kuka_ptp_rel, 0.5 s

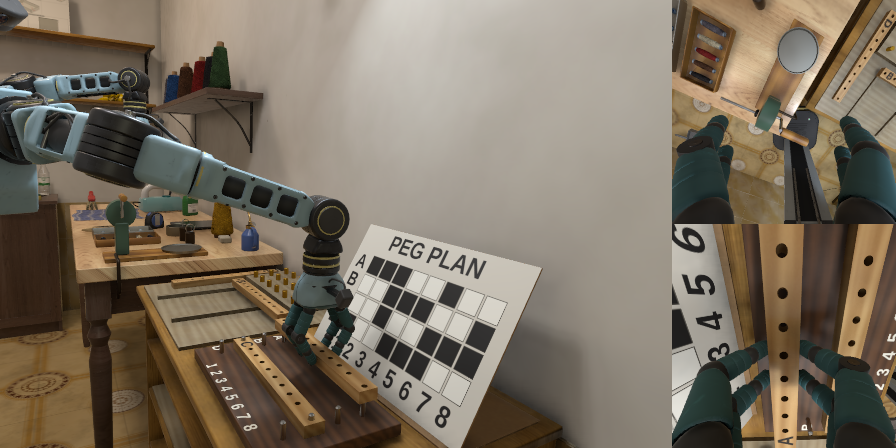R joints 104 103 -122 69 -86 72 -6, 265 -693 61, 0 0 -100, -88 47 0, 23, tips 19 -20 129, 19 20 130, -19 20 130, -19 -20 130. L joints 117 31 -97 88 -67 97 -32, 480 110 340, 0 0 -100, 0 -100 0, 112, tips 19 66 131, 19 -66 131, -19 -66 131, -19 66 131. Torso joints 662. Base. Camera -326 -1101 383, 83 54 -15, 55 -84 4

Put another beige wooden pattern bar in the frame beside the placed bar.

R: PTP_REL {A1 -0.67, A2 -1.19, A3 -2.31, A4 -1.12, A5 1.98, A6 -2.44, A7 -0.45}
R: GRIP(8.4)
